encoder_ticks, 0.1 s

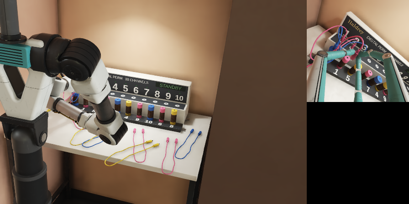R joints 27 12 -72 102 -40 -80 159, 604 65 178, 95 -3 -32, 2 -99 14, 5, tips 0 -15 197, 3 5 196, -4 4 197. Torso joints 494. Base. Camera -886 -646 864, 88 19 -43, 25 -97 8
2351,2181,1224,3213,1590,1133,3857,5,0,-15,197,3,5,196,-4,4,197,494,0,0,2048

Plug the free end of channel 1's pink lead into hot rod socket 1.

2308,2160,1291,3114,1493,1265,3915,33,0,11,187,-24,-13,180,27,-15,179,494,0,0,2048
